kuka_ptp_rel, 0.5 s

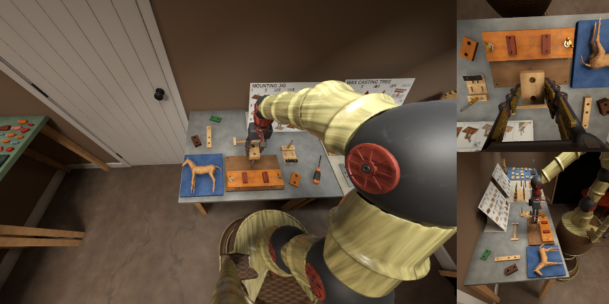R joints -8 -9 27 112 1 48 5, 447 61 160, 1 1 -100, -4 100 1, 51. Torso joints 176. Base. Head 0 58. Camera 41 191 802, 52 0 -85, 0 -100 0

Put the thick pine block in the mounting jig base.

PTP_REL {A1 0.18, A2 -0.42, A3 0.51, A4 0.97, A5 0.01, A6 -1.10, A7 -0.20}
GRIP(42.1)
